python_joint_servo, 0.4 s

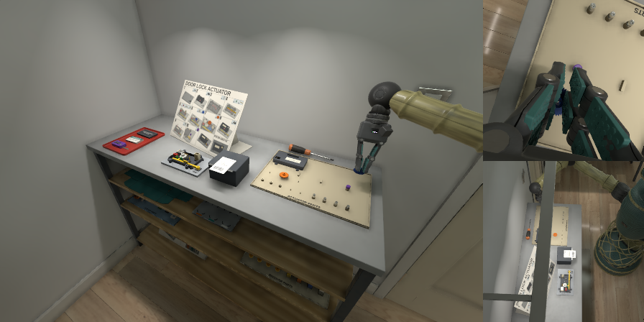R joints 119 74 69 96 -62 -108 -118, 620 -522 95, -30 22 -93, 59 81 0, 9. Torso joints 482. Base. Camera 138 -17 490, 82 -14 -55, -17 -98 0
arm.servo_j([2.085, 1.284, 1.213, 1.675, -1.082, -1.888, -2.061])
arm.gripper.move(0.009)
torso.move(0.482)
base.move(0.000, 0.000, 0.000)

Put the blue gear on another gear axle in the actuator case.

arm.servo_j([2.090, 1.140, 1.261, 1.659, -0.988, -1.873, -1.928])
arm.gripper.move(0.000)
